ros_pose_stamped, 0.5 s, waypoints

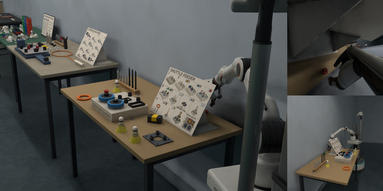R 922 -137 70, 41 -33 -85, 63 78 0, 28, tips 22 32 177, 21 101 178, 9 62 106, -14 57 94, -31 56 85. Base. Camera -968 745 875, 91 -24 -35, -25 -97 0
pose: {position: {x: 0.9217, y: -0.1368, z: 0.0702}, orientation: {x: 0.321, y: 0.906, z: -0.093, w: 0.259}}
gripper: {position: 0.0279}
thumb: {thumb_x: 0.0216, thumb_y: 0.0322, thumb_z: 0.1769}
index: {index_x: 0.0213, index_y: 0.1010, index_z: 0.1783}
middle: {middle_x: 0.0090, middle_y: 0.0617, middle_z: 0.1056}
ring: {ring_x: -0.0141, ring_y: 0.0574, ring_z: 0.0942}
little: {little_x: -0.0305, little_y: 0.0556, little_z: 0.0850}
base: {forward: 0.0000, left: 0.0000, turn_left: 0.000}

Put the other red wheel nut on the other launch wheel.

pose: {position: {x: 0.9206, y: -0.1381, z: 0.0253}, orientation: {x: 0.325, y: 0.905, z: -0.094, w: 0.258}}
gripper: {position: 0.0249}
thumb: {thumb_x: 0.0216, thumb_y: 0.0352, thumb_z: 0.1769}
index: {index_x: 0.0213, index_y: 0.0970, index_z: 0.1783}
middle: {middle_x: 0.0092, middle_y: 0.0616, middle_z: 0.1054}
ring: {ring_x: -0.0142, ring_y: 0.0575, ring_z: 0.0945}
little: {little_x: -0.0299, little_y: 0.0557, little_z: 0.0847}
base: {forward: 0.0000, left: -0.0003, turn_left: 0.000}
